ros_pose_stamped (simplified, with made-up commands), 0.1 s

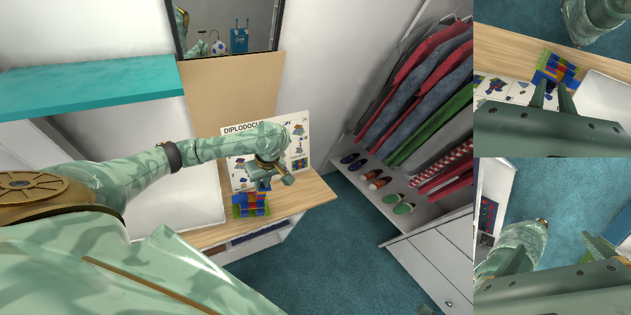R 247 -329 -4, 0 0 -100, 0 -100 0, 110. L 414 123 183, 1 -1 -100, -78 63 -1, 23. Base. Head 31 47. Camera 111 41 646, 58 35 -73, 51 -86 0
right_pose: {position: {x: 0.2465, y: -0.3291, z: -0.0045}, orientation: {x: -1.000, y: 0.000, z: 0.000, w: 0.000}}
right_gripper: {position: 0.1100}
left_pose: {position: {x: 0.4143, y: 0.1227, z: 0.1832}, orientation: {x: -0.431, y: 0.903, z: -0.004, w: 0.002}}
left_gripper: {position: 0.0235}
base: {forward: 0.0000, left: 0.0000, turn_left: 0.000}
head: {pan: 0.540, tilt: 0.821}

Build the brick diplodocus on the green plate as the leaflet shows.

right_pose: {position: {x: 0.2464, y: -0.3291, z: -0.0043}, orientation: {x: -1.000, y: 0.000, z: 0.000, w: 0.000}}
left_pose: {position: {x: 0.4142, y: 0.1254, z: 0.1898}, orientation: {x: -0.433, y: 0.902, z: -0.004, w: 0.002}}
base: {forward: 0.0001, left: -0.0001, turn_left: 0.000}
head: {pan: 0.538, tilt: 0.821}
